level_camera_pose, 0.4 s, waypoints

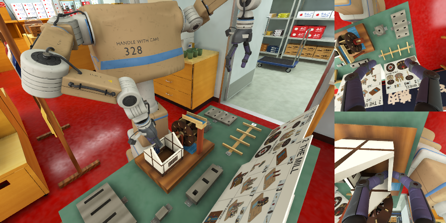R -73 508 513, 20 96 20, -71 0 71, 2, tips 0 -10 145, 0 9 146. L 286 235 690, 0 100 0, 87 0 49, 66, tips 0 42 146, 0 -41 146. Base. Camera 597, -2 55 84, 100 4 0
R482627378520596520429500571002t500500500i500500500 L572559422500600500587500549066t500500500i500500500 B500500500

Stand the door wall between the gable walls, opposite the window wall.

R482628378520596520429500571005t500498500i500502500
